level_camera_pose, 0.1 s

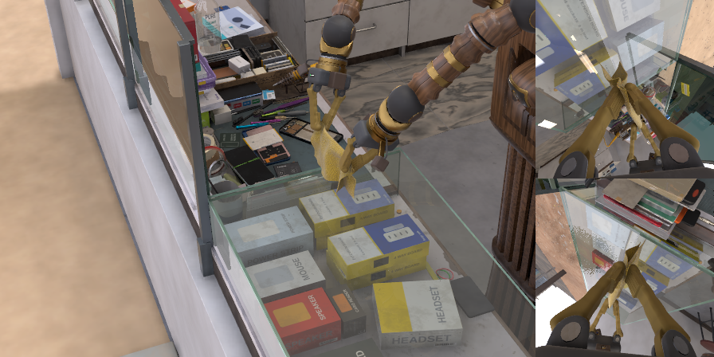R 63 1111 1643, -23 83 -51, 85 42 31, 2. L 116 1112 1493, -50 84 22, -85 -43 -31, 2. Camera 1365, -3 61 79, 100 5 0
R516778661477583449585542531002 L529778623450584522415457469002

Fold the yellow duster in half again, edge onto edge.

R516778661477583449585542531000 L529778623450584522415457469000
